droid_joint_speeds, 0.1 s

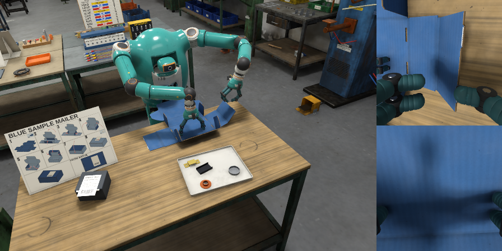R joints 79 23 -71 71 75 -84 -26, 500 -11 838, 1 0 -100, 2 100 0, 120, tips 0 -69 145, 12 68 146, -12 67 147. L joints 70 66 -60 89 104 -81 -56, 483 240 941, -7 -32 -94, 2 95 -33, 29, tips 0 24 129, 12 -22 131, -12 -22 131. Torso joints 486. Base. Camera 1584 -461 1739, -75 30 -59, 41 91 -7

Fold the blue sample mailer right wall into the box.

[0.00, 0.02, 0.00, 0.04, 0.00, 0.00, 0.02, 0.18, 0.000, 0.000, 0.000, 0.000, 0.000, 0.000, 0.000, 0.000, 0.000, 0.11, 0.29, -0.14, 1.25, -0.44, 0.01, 1.18, 0.67, 0.000, 0.080, 0.010, 0.000, -0.070, 0.000, 0.000, -0.060, 0.000, 0.000, 0.000, 0.000, 0.00]
